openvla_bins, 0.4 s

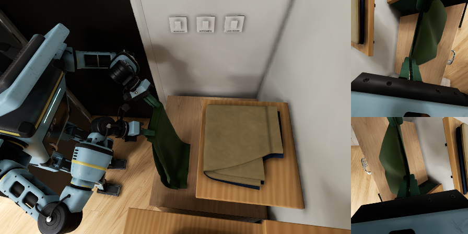R -103 68 894, 73 17 67, 69 -22 -69, 5. L -85 -52 950, 66 62 42, -67 24 70, 4. Base. Camera 1817, -10 -51 -86

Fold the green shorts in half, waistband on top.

127 123 119 127 129 127 0 127 123 119 128 128 128 0 128 128 128
